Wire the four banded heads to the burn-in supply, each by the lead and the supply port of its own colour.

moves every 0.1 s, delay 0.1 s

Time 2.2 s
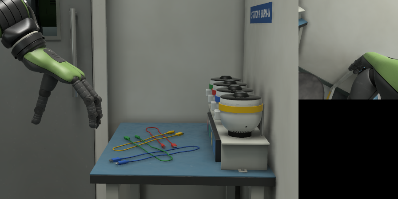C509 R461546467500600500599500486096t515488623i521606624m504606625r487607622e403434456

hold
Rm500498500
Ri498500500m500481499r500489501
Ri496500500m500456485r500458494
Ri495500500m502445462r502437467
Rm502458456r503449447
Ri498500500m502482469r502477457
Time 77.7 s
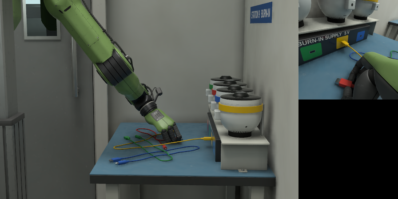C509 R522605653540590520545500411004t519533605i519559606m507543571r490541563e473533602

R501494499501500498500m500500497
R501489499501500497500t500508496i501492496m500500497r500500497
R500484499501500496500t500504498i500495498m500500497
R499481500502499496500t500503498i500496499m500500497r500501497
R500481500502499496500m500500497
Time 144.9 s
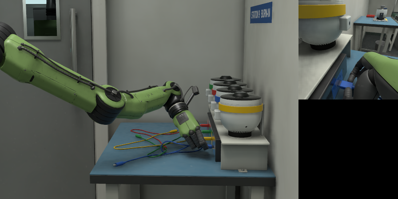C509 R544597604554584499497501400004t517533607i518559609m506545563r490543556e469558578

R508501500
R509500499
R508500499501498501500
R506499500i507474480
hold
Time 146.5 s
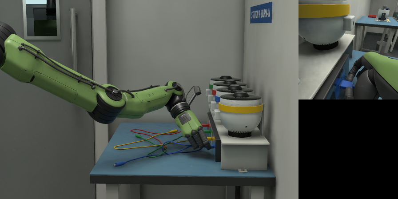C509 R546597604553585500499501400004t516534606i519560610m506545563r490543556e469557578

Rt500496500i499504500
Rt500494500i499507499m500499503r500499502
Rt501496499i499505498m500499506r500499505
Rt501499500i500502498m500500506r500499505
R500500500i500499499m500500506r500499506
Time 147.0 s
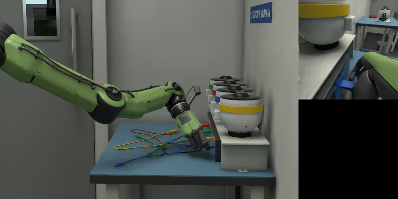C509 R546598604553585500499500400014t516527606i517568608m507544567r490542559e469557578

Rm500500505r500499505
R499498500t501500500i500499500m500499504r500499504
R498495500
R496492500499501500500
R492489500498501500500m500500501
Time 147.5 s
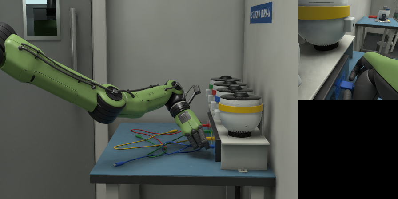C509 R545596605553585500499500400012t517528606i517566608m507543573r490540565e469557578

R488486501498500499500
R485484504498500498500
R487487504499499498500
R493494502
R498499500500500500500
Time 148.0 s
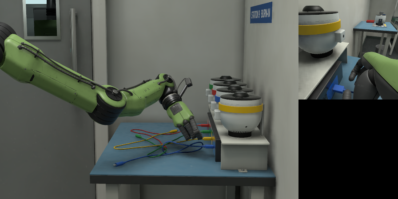C509 R539590606555583497499497400012t517528606i517566608m507543574r490540566e469557575

hold
hold
R500507500500503506500t500501500i500499500
R500514500501505512500
R502515498501505511500
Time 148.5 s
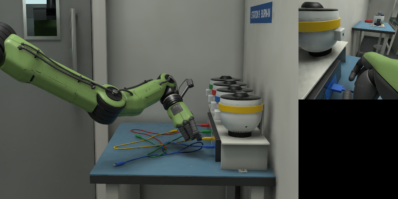C509 R539592605550587495496497400012t517528606i517566608m507543574r490540566e469557576

R504512495500503506500
R505508496501501502500
R504505498
R502503500
R501501500
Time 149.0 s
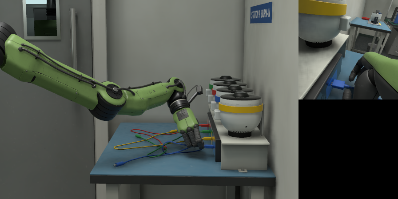C509 R541597604542590494493497400011t517529606i517566608m507543574r490540566e469556582

hold
Rt500503500i500496500
Rt500504500i501495500
Rt500504500i501495500
Ri501495500
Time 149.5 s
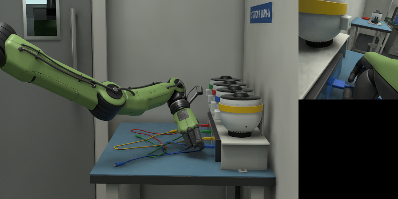C509 R541597604542590495493497400006t517532606i518562608m507543574r490540566e469556582

Rt500502500i500495500
Rt500502500i500495500
Rt500503500i500495500
Rt500503500i501495500
Rt500503500i501495499
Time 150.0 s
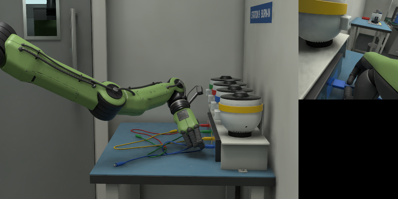C509 R541597604543590495493497400000t517535606i519555608m507543574r490540566e469556582

Rt500503500i501495499
Rt500501498i500497498
Rt501504497i501494497m500500498r500500499
Rt501506497i501494496m500500497r500500497
R500501501i501493496m500500497
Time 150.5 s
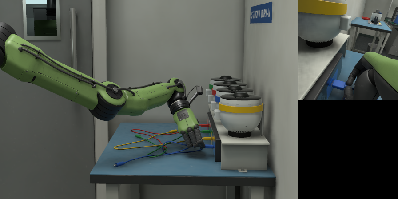C509 R541597604542590494493497400000t517536606i519552608m507543573r490540565e469556582

R501502501501499500500t501507497m500500497r500500497
R501502501t501506497m500500497r500500497
R502502501t501507497m500500497
R502501501t501508496i502492495m500500497r500500497
R503500501501500500500t501509495i502491494m500500497
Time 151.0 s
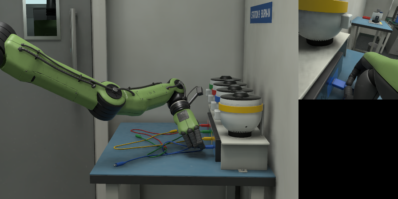C509 R541598604542590495493498400000t517536607i519552608m507543568r490540560e469556582

R505499501t501510495i502490494m500500497r500501497
R506499501501499500500t502511494i503489493m500500497
R507499500501499500500m500501498
R508500500502499500500t503512494i503487492m500501498r500501499
R508500501
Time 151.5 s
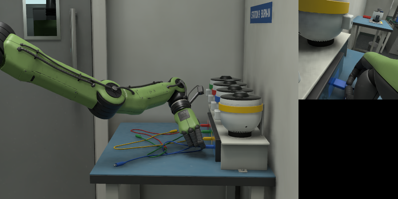C509 R542597604542591496493499400000t516537606i519553609m507544564r490541557e469555583

Rm500501499r500501499
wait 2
R506501500500499499500
R503501501
R501501501500500500500
R499501501
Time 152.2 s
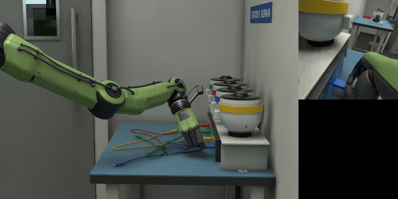C509 R542597605543590497494499400000t516538606i519554609m507545563r490543556e469555583

hold
R499501501500499500500
hold
hold
R500500501t502511493i503486491
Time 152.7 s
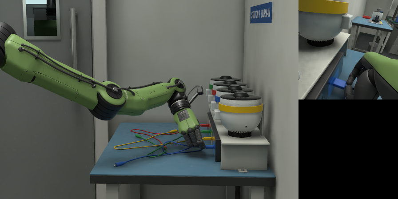C509 R541598605543590496493499400000t517538607i519553609m507545563r490543556e469555582

Rt502507496i502492494m500499502r500500502
R500500501500500500500t501497498i500504497m499499506r500499505
Rt500491500i498512498m499499510r500499505
Rt500489501i498513499m500499509r500499505
Rm500499504r500499505
Rt500497500i500503500m500500502r500499505
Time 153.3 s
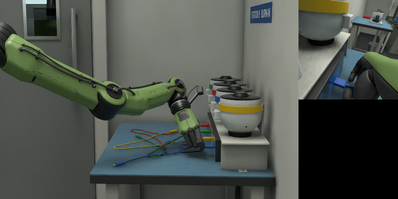C509 R541598605542590496493499400010t517529606i518565607m506543573r490541562e469555583

hold
hold
R499497500
R497494500499500500500
R494490501
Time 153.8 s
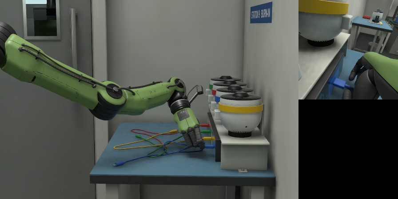C509 R541597605542590496493498400012t518528606i518566607m506543574r490540566e469555582

R492488503499500499500
R494485510501496496500
R496485516502493494500
R498490512502495495500
hold
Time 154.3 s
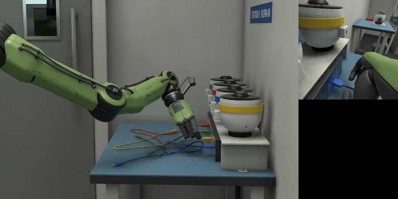C509 R539590610548588499500500400012t518528606i518566607m506543574r490540566e469556580

hold
hold
hold
R499497500e500496500
R499493500e500492500
R500489500e500488500
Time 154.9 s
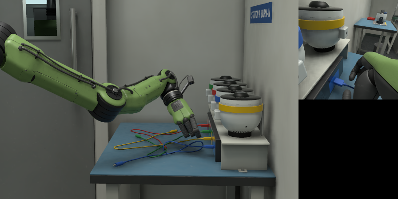C509 R539589610549587500500500400012t518528606i518566607m506543574r490540566e469556580

R500486500e500485501
R500481500e500481500
R500477500e500479500
R500473500e501477500
R499474500e501478500
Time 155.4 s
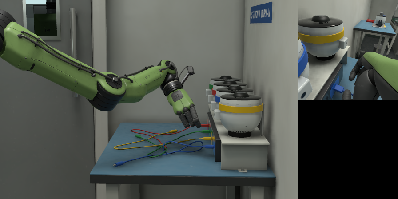C509 R539580610549587500500500400012t518528606i518566607m506543574r490540566e469547580

R500478500e500479500
R500480500e500480500
R500481500e500480500
R500480500e500480500
R499481500e500480500
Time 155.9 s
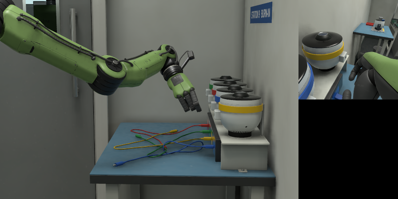C509 R539568610549587500500500400012t518528606i518566607m506543574r490540566e469536580

R499479500e500479500
R500478500e500478500
R500478500e500478501
R500478500e500478500
R500478500e500479500
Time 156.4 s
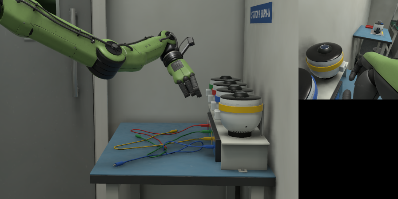C509 R539557610549587500500500400012t518528606i518566607m506543574r490540566e469524580

R500479500e500480500
R500480501e500480500
R499481501e499480500
R499479500e500479500
R500480500e500479500
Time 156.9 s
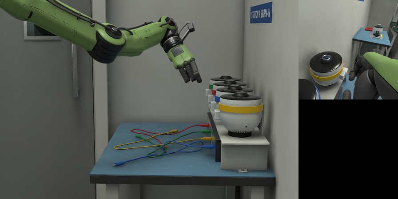C509 R539546610549587500500500400012t518528606i518566607m506543574r490540566e469513580

R500479500e500479500
R500479500e500479500
R500478500e500479500
R500479500e500480500
R499481500e500480500
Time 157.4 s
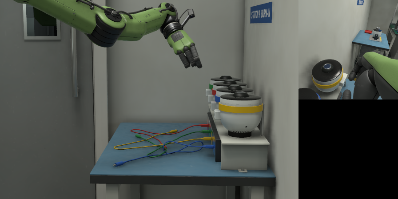C509 R539534610549587500500500400012t518528606i518566607m506543574r490540566e469502580

R500480500e500479500
R500480500e500479500
R500482500e499480500
R499487500e499483500
R499491500e499489500
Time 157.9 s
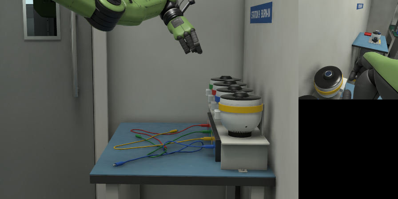C509 R539524610549587500500500400012t518528606i518566607m506543574r490540566e469491580

hold
hold
R498509494496495500500t500502500i500498500
R495520486490490500500i500499500
R489532475485484502500t500505498i500495498m500500498r500500498
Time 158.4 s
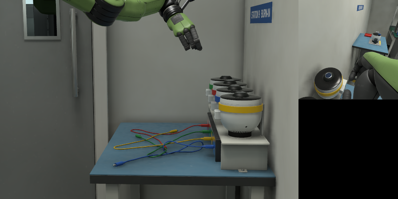C509 R538523609549587499502498400012t518528606i518566607m506543574r490540566e469489578

R483538467481480504500t500500499i500499500m500500501r500500499
R478541463480479505500t500504499i500496499m500500499r500500498
R475539462480480507500t500500501i500499501m500500501r500500501
R473537462481480509500t500502500i500497500r500500501
R472536461482480510500t500499501i500500501
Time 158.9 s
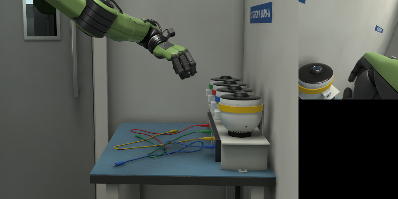C509 R529543591545588486537467413006t518532605i518562607m506543573r490540565e465496556

R470535461484480511500
R469533460485481513500
R468532459486481514500
R467530459487481515500
R466528459488481516500
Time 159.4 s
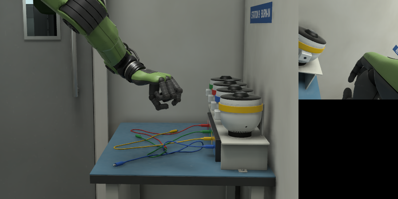C509 R513561569534590474572457446007t518531606i518562608m506543574r490540566e460493533

R465527459489482517500
R464525458491482518500
R464523459492483519500
R467520462493486518500
R471516468494489515500
